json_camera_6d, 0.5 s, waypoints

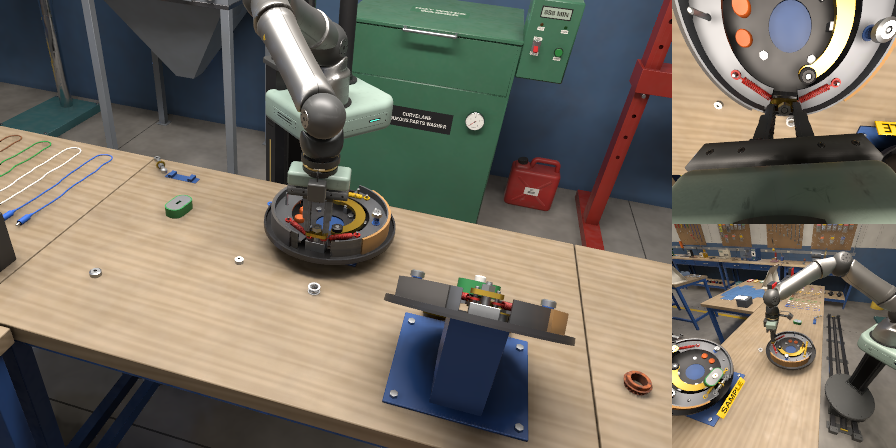R -37 1 1080, -7 83 56, 99 12 -5, 25. Base. Camera 1507, 7 -83 -56
{"arm": {"position": [-0.037, 0.001, 1.080], "rotation": [0.110, -0.549, 0.829, 0.992, 0.118, -0.053], "gripper": 0.025}, "base": [0.000, 0.000, 0.000]}

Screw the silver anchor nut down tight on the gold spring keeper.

{"arm": {"position": [-0.037, 0.001, 1.081], "rotation": [0.217, -0.532, 0.819, 0.974, 0.176, -0.144], "gripper": 0.000}, "base": [0.000, 0.000, 0.000]}
